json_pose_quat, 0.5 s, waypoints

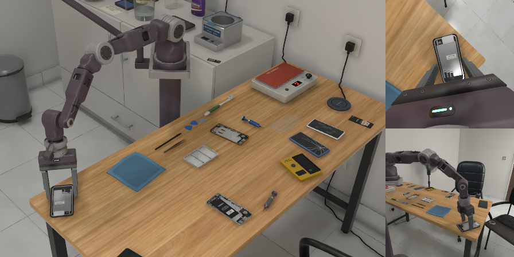R 596 -332 25, 21 4 -98, 17 -99 0, 73. Camera 1795 29 1150, -81 3 -58, 2 100 3
{"arm": {"position": [0.596, -0.332, 0.025], "rotation": [0.009, -0.990, -0.085, -0.108], "gripper": 0.073}}

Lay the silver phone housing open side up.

{"arm": {"position": [0.610, -0.150, 0.060], "rotation": [0.015, -0.977, -0.197, -0.076], "gripper": 0.081}}
